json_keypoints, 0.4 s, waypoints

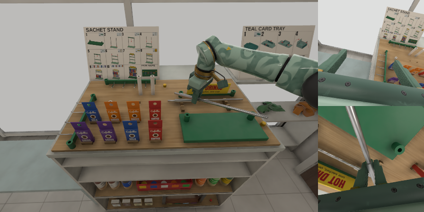R 607 -223 93, 6 2 -100, -64 76 -2, 15. L 466 403 390, 84 1 -54, -4 -100 -8, 110. Base. Head -7 42. Camera 164 -10 482, 73 -9 -68, -12 -99 0
{"right": {"points": [599.9, -225.6, 212.5, 618.3, -236.3, 93.1, 595.8, -209.6, 92.4]}, "left": {"points": [364.4, 401.1, 454.8, 463.3, 338.1, 385.0, 467.9, 467.6, 395.7]}, "base": [0.0, 0.0, 0.000], "head": [-0.125, 0.741]}

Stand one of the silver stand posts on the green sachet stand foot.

{"right": {"points": [603.6, -211.6, 235.6, 588.1, -225.5, 117.0, 585.7, -205.3, 116.6]}, "left": {"points": [364.1, 401.1, 454.9, 462.9, 338.1, 385.1, 467.6, 467.6, 395.8]}}
